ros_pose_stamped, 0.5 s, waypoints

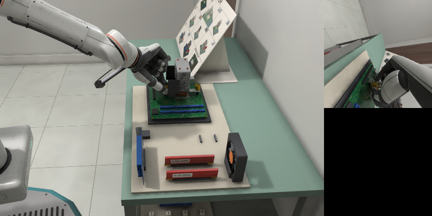R 656 93 66, 64 -6 -76, 13 99 3, 17, tips 22 39 176, 22 92 178, 9 62 105, -14 57 94, -30 56 85. Base. Camera 427 -814 644, 19 79 -58, 97 -24 0
pose: {position: {x: 0.6564, y: 0.0928, z: 0.0665}, orientation: {x: 0.066, y: 0.936, z: -0.008, w: 0.345}}
gripper: {position: 0.0165}
thumb: {thumb_x: 0.0218, thumb_y: 0.0389, thumb_z: 0.1764}
index: {index_x: 0.0219, index_y: 0.0916, index_z: 0.1783}
middle: {middle_x: 0.0091, middle_y: 0.0619, middle_z: 0.1054}
ring: {ring_x: -0.0141, ring_y: 0.0568, ring_z: 0.0939}
little: {little_x: -0.0299, little_y: 0.0556, little_z: 0.0846}
base: {forward: 0.0000, left: 0.0000, turn_left: 0.000}

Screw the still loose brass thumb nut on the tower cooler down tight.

pose: {position: {x: 0.6582, y: 0.0922, z: 0.0656}, orientation: {x: 0.002, y: 0.944, z: 0.020, w: 0.330}}
gripper: {position: 0.0000}
thumb: {thumb_x: 0.0229, thumb_y: 0.0575, thumb_z: 0.1718}
index: {index_x: 0.0245, index_y: 0.0724, index_z: 0.1727}
middle: {middle_x: 0.0091, middle_y: 0.0614, middle_z: 0.1014}
ring: {ring_x: -0.0141, ring_y: 0.0573, ring_z: 0.0904}
little: {little_x: -0.0299, little_y: 0.0556, little_z: 0.0816}
base: {forward: 0.0001, left: 0.0000, turn_left: 0.000}
